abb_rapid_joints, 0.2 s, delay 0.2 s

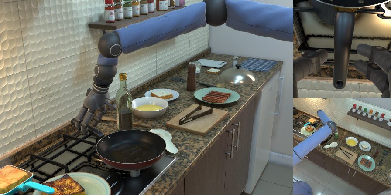R joints 99 26 -111 77 -65 -8 61, 1019 -188 1024, 37 -7 -93, 17 99 0, 46, tips 0 -35 177, 15 34 178, -15 33 178. Torso joints 793. Base. Camera 336 895 1620, 35 -87 -36, -93 -37 -1
MoveAbsJ [98.6,26.2,-110.6,76.9,-64.7,-8.4,60.9], vmax, fine, tool0;
g_MoveTo 46.1;
Set_thumb [0.0,-35.2,176.6];
Set_index [15.2,33.7,178.3];
Set_middle [-15.2,33.0,177.7];
Set_torso [792.9];
Set_base [0.0,0.0,0.0];

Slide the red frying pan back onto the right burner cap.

MoveAbsJ [99.2,26.3,-110.3,77.0,-65.3,-8.0,60.9], vmax, fine, tool0;
g_MoveTo 48.2;
Set_thumb [0.0,-36.2,176.5];
Set_index [15.2,34.9,178.2];
Set_middle [-15.2,34.3,177.6];
Set_base [0.0,-0.1,0.0];
